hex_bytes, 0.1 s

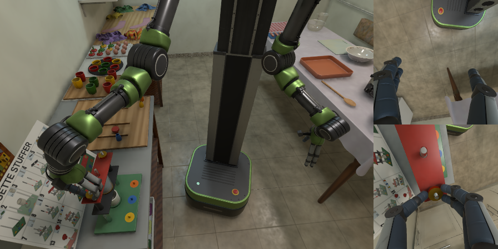R -305 577 295, 19 98 -2, 98 -19 -9, 25, tips 0 -24 145, 12 18 147, -12 18 147. L 559 785 602, 0 100 0, 25 0 97, 126, tips 0 75 145, 12 -74 147, -12 -74 147. Base. Camera 809, -1 70 71, 100 2 0

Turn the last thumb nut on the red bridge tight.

8028007FB7FF780A86F288008327EC8007D67F88007DA7F4800800800800800800000800800800800800800800800800800800800
